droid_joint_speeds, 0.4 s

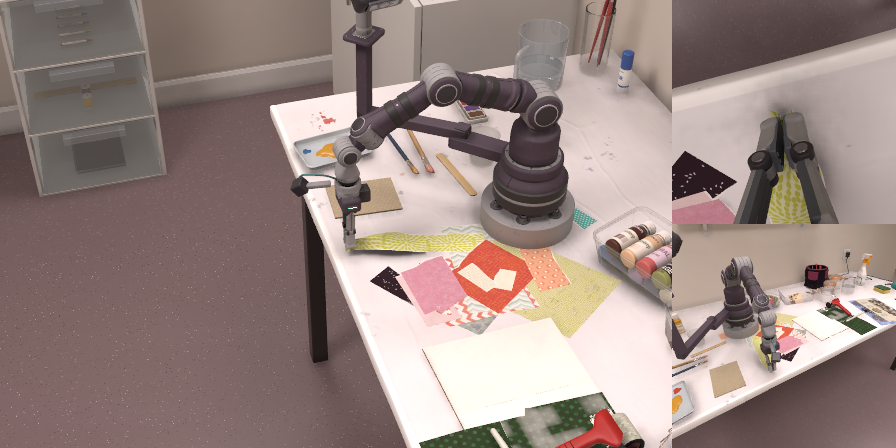R joints 46 61 -1 68 -2 51 0, 234 -244 33, 0 0 -100, -71 -71 0, 1. Camera 1554 518 1302, -67 -40 -63, -50 87 -2

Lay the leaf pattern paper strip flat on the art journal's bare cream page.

[-0.01, -0.35, 0.00, 0.04, 0.00, 0.32, 0.01, 1.00]
